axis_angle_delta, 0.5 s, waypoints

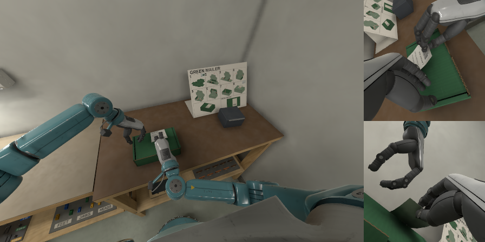R 466 -9 116, 85 4 -53, 53 2 85, 0, tips 15 43 123, 22 53 124, 4 54 125. L 487 96 124, -13 22 -97, -31 92 25, 21, tips 15 -28 124, 21 -65 125, 4 -65 125. Base. Head -16 47. Camera 130 -21 585, 66 -19 -73, -27 -96 0

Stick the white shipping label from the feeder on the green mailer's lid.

right position: -1.3 -0.2 -3.0; rotation: -0.35 -0.08 -0.93 0.1; gripper: 0.0; thumb: 0.1 1.4 -0.5; index: -0.1 -1.0 -0.4; middle: 0.0 -0.5 -0.3
left position: 0.1 -5.8 -2.2; rotation: 0.00 0.08 1.00 0.5; gripper: 2.1; thumb: 0.0 0.1 0.0; index: 0.0 0.0 0.0; middle: 0.0 0.0 0.0
base: 0.0 0.0 0.0
head: 0.1 0.0
